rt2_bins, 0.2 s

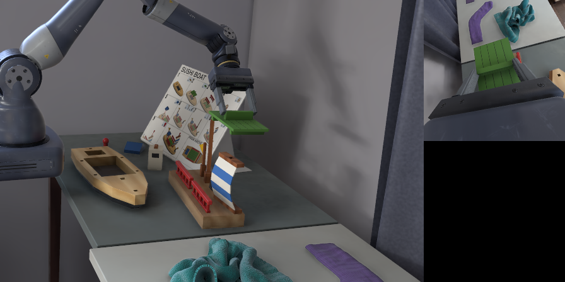R 592 -204 270, -6 -71 -71, -100 5 4, 79. Base. Camera -253 -1737 689, 43 86 -28, 90 -43 8

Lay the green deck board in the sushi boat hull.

0 96 145 137 131 119 120 94 128 128 128
